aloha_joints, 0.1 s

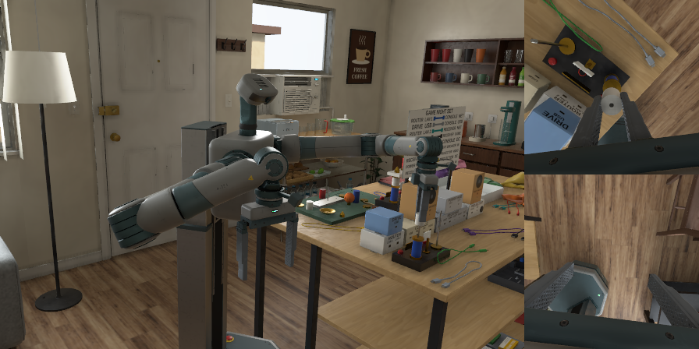R joints 109 104 -81 131 104 -113 68, 285 -545 233, 0 0 -100, -63 -78 0, 128. L joints 93 23 -82 81 -88 99 -108, 681 113 196, 0 0 -100, 24 -97 0, 31. Torso joints 657. Base. Camera 535 -1494 712, -26 93 -24, 96 28 3
[1.630, 0.410, -1.435, 1.419, -1.541, 1.733, -1.884, 0.24, 1.897, 1.819, -1.416, 2.280, 1.822, -1.976, 1.185, 1.00, 0.657, 0.000, 0.000, 0.000]

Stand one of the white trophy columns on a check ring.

[1.592, 0.413, -1.450, 1.431, -1.569, 1.700, -1.957, 0.20, 1.897, 1.819, -1.416, 2.280, 1.822, -1.977, 1.185, 1.00, 0.657, 0.000, 0.000, 0.000]
